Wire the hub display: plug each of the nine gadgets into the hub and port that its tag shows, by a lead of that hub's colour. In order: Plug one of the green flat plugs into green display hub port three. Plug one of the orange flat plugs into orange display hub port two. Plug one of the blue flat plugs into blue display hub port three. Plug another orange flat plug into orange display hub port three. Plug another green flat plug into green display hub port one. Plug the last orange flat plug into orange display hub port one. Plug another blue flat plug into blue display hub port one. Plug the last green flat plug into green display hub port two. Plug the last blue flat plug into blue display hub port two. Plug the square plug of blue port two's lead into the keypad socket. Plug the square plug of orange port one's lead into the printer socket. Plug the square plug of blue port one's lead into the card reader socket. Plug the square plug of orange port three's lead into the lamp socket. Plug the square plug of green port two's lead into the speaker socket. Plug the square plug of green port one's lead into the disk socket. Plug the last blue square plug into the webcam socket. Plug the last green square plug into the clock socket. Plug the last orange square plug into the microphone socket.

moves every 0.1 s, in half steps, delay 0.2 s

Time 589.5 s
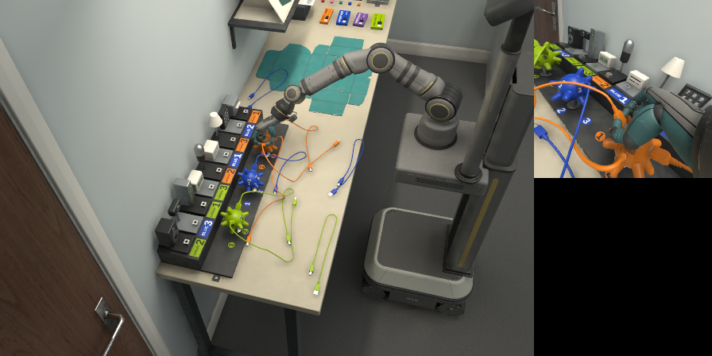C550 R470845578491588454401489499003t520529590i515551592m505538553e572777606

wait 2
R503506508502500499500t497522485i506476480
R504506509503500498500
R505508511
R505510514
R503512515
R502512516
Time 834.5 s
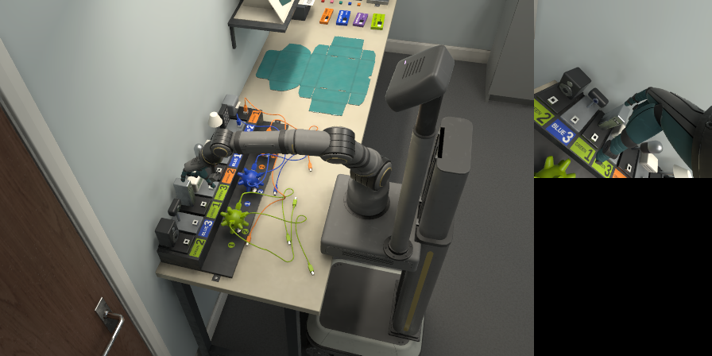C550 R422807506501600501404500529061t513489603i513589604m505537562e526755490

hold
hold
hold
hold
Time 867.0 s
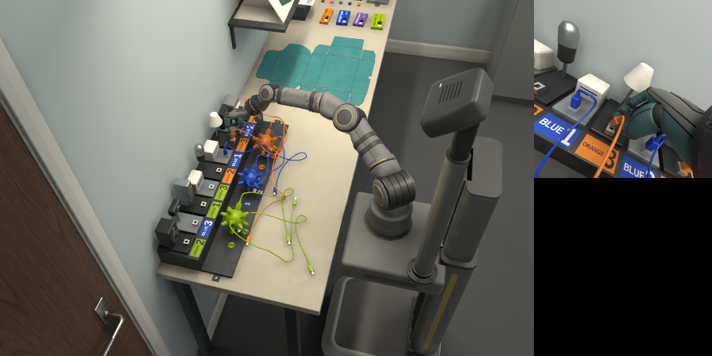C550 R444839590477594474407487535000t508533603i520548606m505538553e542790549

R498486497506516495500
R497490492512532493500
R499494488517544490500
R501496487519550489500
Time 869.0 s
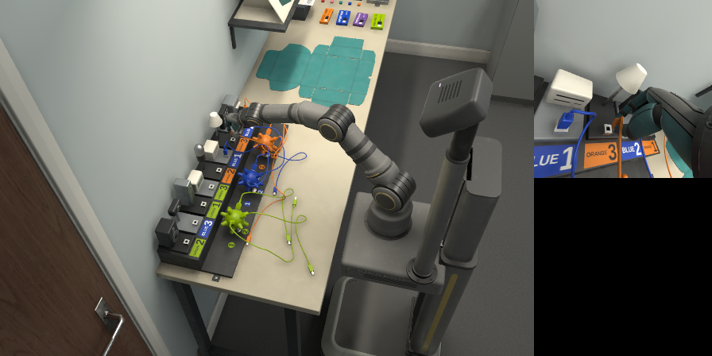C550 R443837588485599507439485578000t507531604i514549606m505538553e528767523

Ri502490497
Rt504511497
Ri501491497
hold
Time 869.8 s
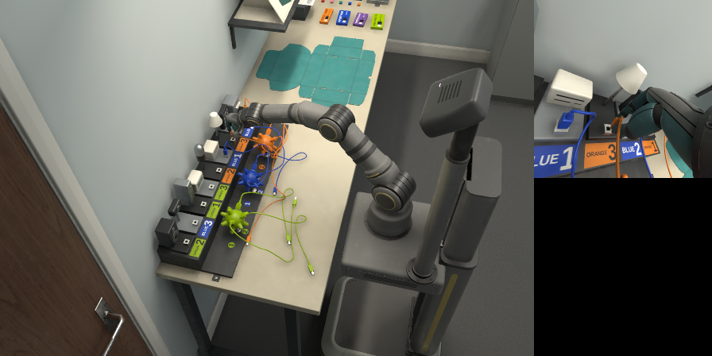C550 R443837588485599507439485578002t510529605i514549606m505538553e528767523

R498500501502470496500i501490497
R498500501504458495500
R498498501504452495500
R498498501504452495500
R498496501502456496500
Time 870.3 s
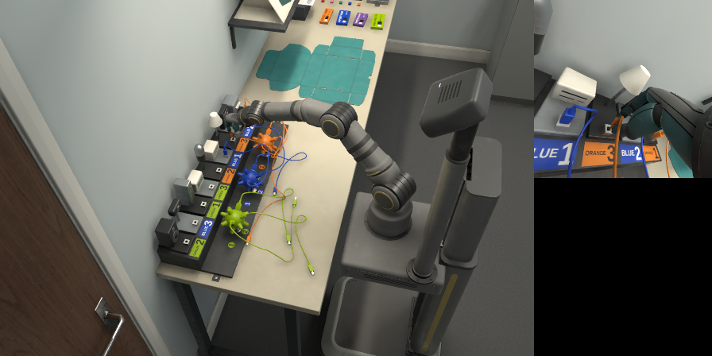C550 R443837587486599506430486570002t510529605i513549606m505538553e531768527

R498494501503466498500
R498496501502478499500
R500498500502488499500
R500500500500494500500
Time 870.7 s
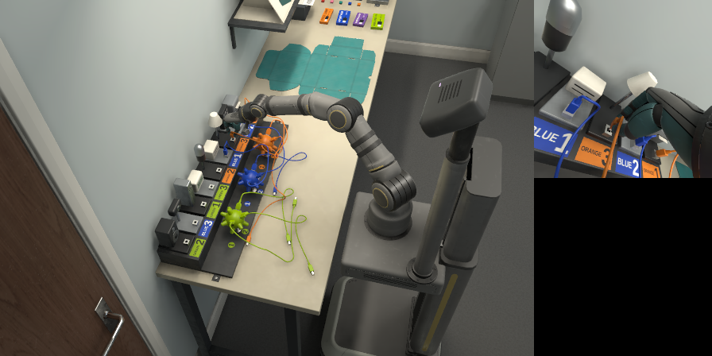C550 R443837587487599505415487551002t511529605i513549606m505538553e536771535

hold
hold
hold
hold
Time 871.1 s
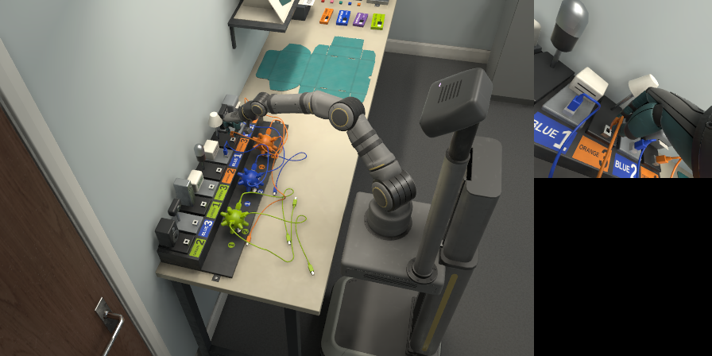C550 R443836588487599505412487546002t511529605i513549606m505538553e538772537

R500502500504492499500t503514496i502488496
R500506500508484501500t503515495i502487495
R500510500508484501500
R500510500
R500510500
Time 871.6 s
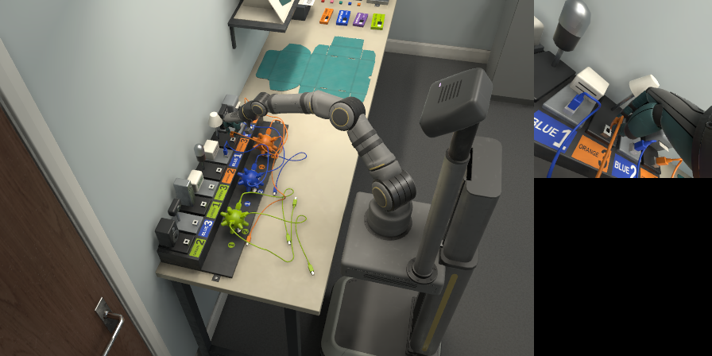C550 R443837587487599506411486543001t511530605i513549606m505538553e538773538

R500508500
R500506500499500498500
R500504500493500497500
R501502502484502502500
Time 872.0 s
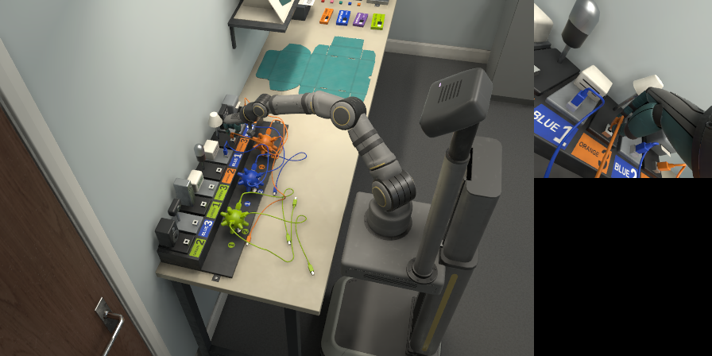C550 R443838588486599507409484539001t511530605i513549606m505538553e539774539

R504502502474500504500
R506500505466496507500
R506502508461490508500
R505502511467496509500
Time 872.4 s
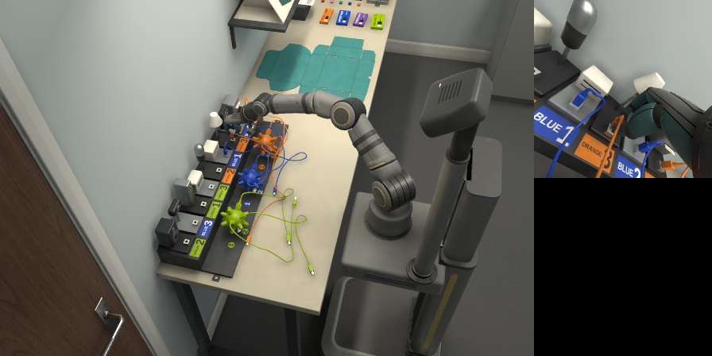C550 R443839587486599501410487540001t511530605i513549606m505538553e539776541

R505502511473506510500
R505502506479516508500
R504504505480518507500
R499504506485510503500
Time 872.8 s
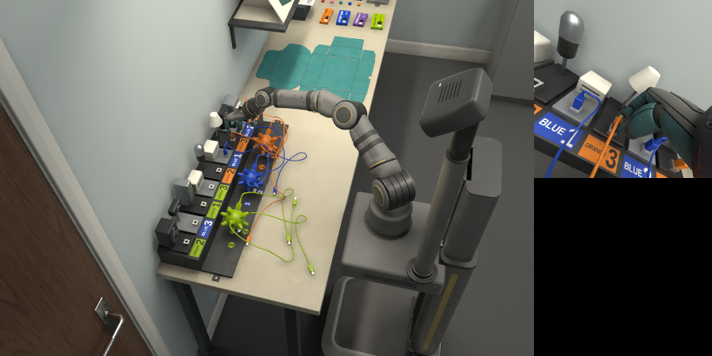C550 R443839588481597483409490541001t510530605i513549606m505538553e541783546

R499506508490498503500
R498506511493492500500
R500508510497490500500
hold
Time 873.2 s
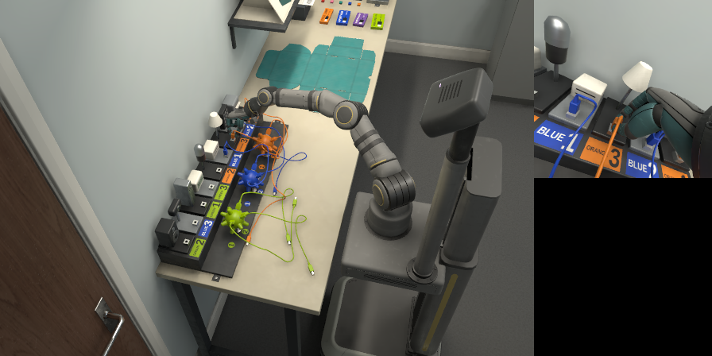C550 R444839589477594476412491547001t510530605i513549606m505538553e542784547

hold
hold
R497506500
hold
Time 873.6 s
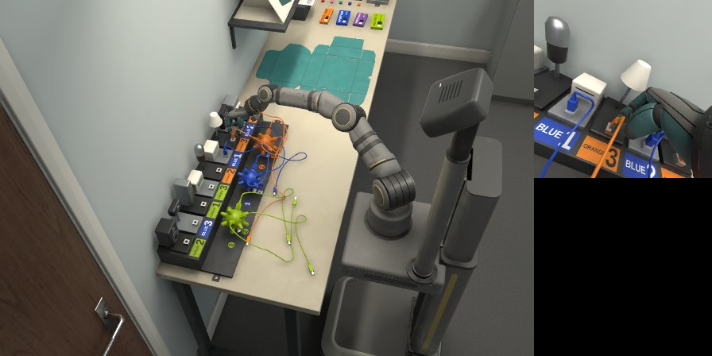C550 R444839590478594473410491544001t511530605i513549606m505538553e541787548

hold
R497506500
hold
Rt503518494i503484494
R496506498t505529487i505474487m500500501
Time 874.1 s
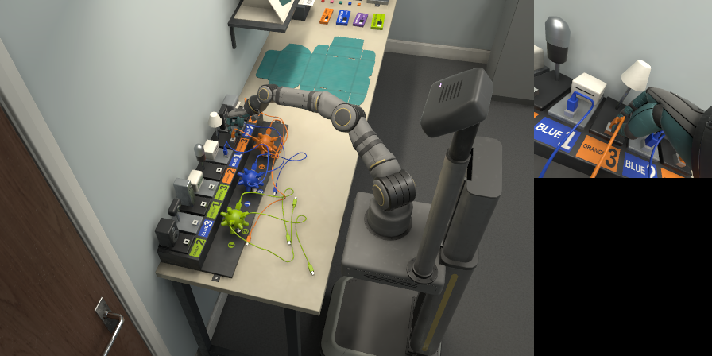C550 R444839590478594473410491543001t511530605i513549606m505538553e541788548

R493508497t507538479i508465478
R492510496t507538478
R492512496m500500499
R493514497
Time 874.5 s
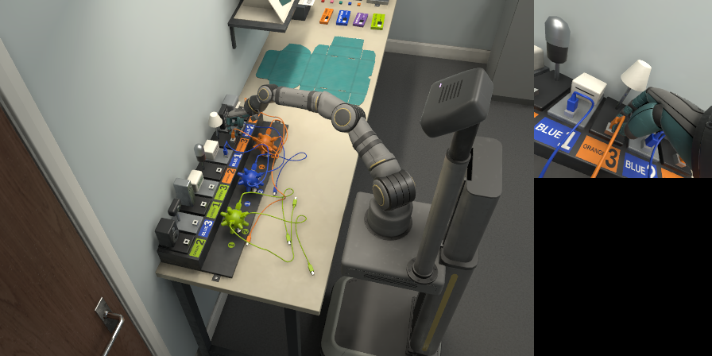C550 R444839590478594473410491543000t510530605i514548606m505538553e540788548

R493516497
R494518499
R494520499
R494522499
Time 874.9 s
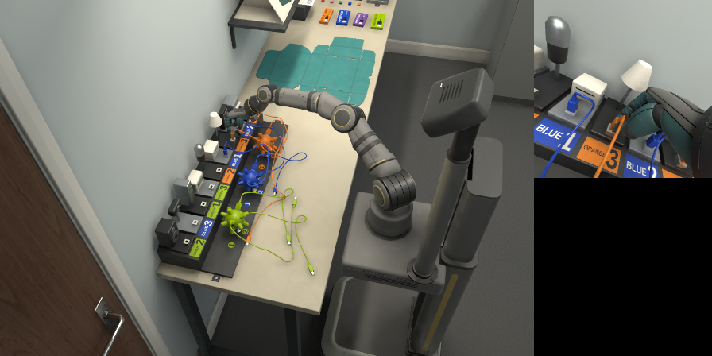C550 R443840590478594473410491543000t510530605i514548605m506538553e540788547

R493522497
R493522497
R493522497500498497500
hold
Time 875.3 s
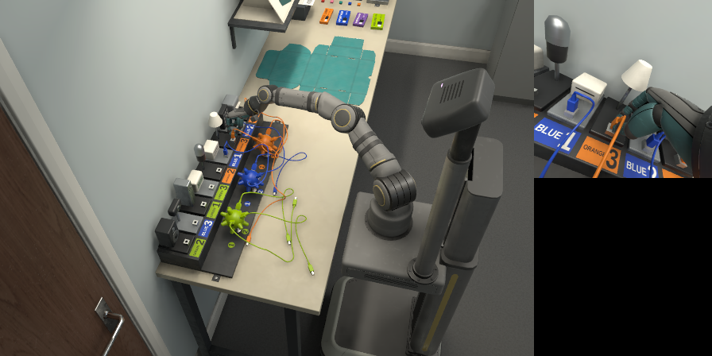C550 R443840590478594474410491544000t510531605i514548605m506538553e540788547

hold
hold
R496512498t508535481i507468480
R499504498t507531484i506472484
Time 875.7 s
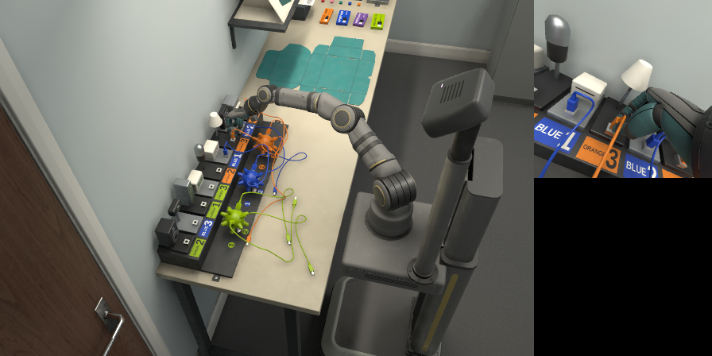C550 R443840590478594474410491543000t510531605i514548605m506538553e540789547

R500498500t506528487i505475487
R499492498t505526489i504477489
R498484501t505524490i504478490
R498478501t505523491i504479491
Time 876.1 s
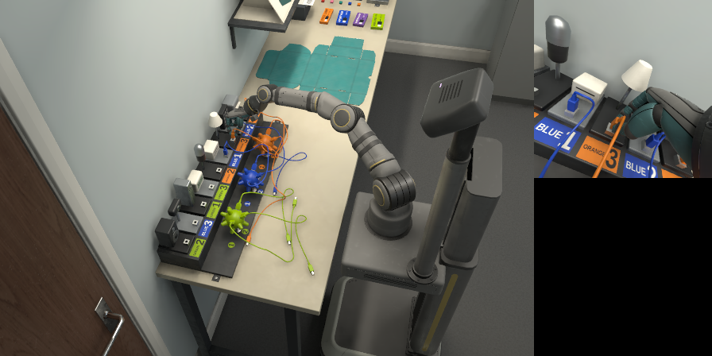C550 R443839590479594473410492543000t510530605i513548606m506538553e540788547

R498480501t505522491i503480491
Rt505521492
Ri503481492
hold
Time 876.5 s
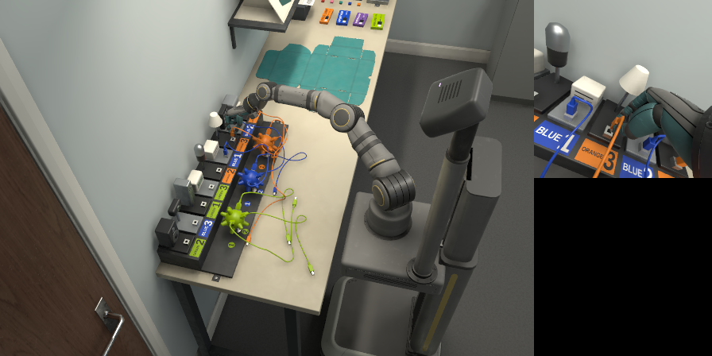C550 R443837590479594474410492543000t509530605i514549606m506538553e540787547

Rt505520493
Rt506518493
R500498497503500500500t507516494i498484493
R498498494515500497500t507513496i497486494
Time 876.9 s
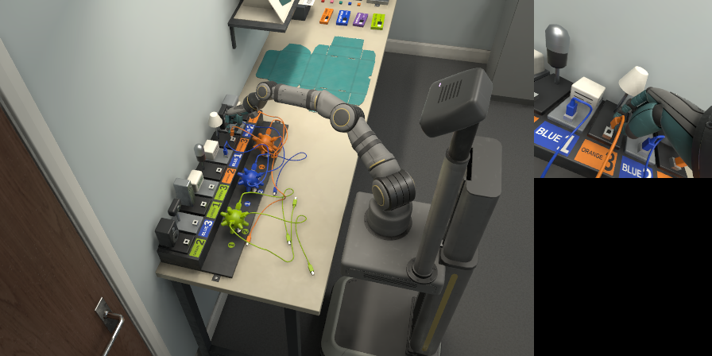C550 R443836590479594474410492543000t507533604i519548606m506538553e540787547

R497498490531500492500t507510497i496488495
R497498485543500488500t507509498i496489496e506442474
R497498482549500486500i499489496
R497498482549500486500t507510497i500490496
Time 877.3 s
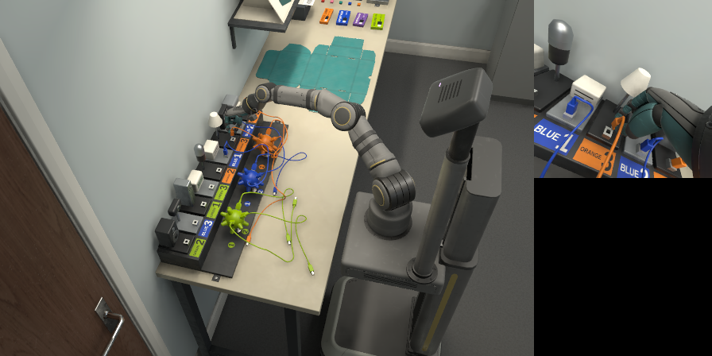C550 R443836590481597482410490542000t506532604i515549606m506538553e540784546

R498498484545500487500
R499498488534500493500i501490497m500500501
R500498493524500495500t504511497
Ri501490497
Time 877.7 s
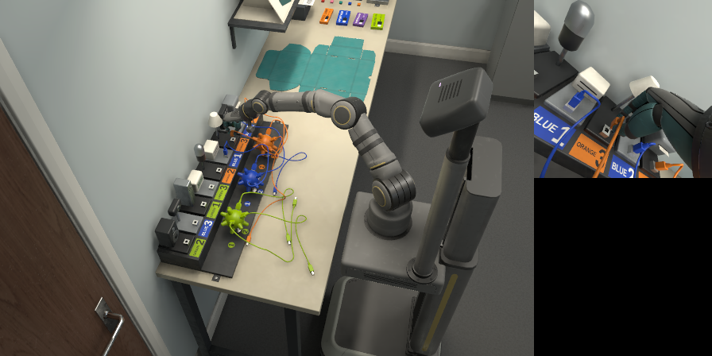C550 R443836588488599508409486539001t510530605i514549606m506538553e539774540

R499498498506500498500m500500501
hold
hold
hold
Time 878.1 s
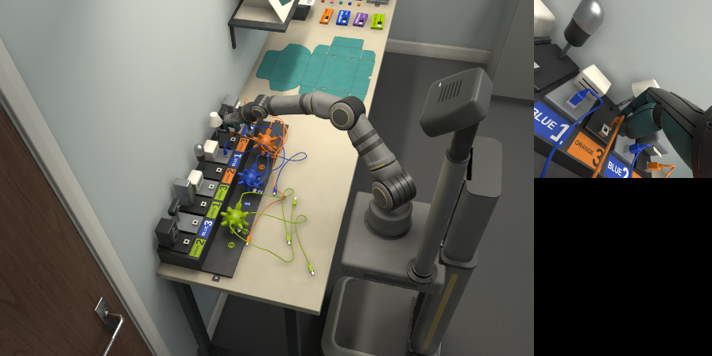C550 R443836587490598515409485538002t511530605i513549606m506538554e538771536

R500504500497494502500t503512496i502489496
R500508500494488505500t503515495i503486495
R501510502494488505500m500500499
R501510502i502486495
R500508500
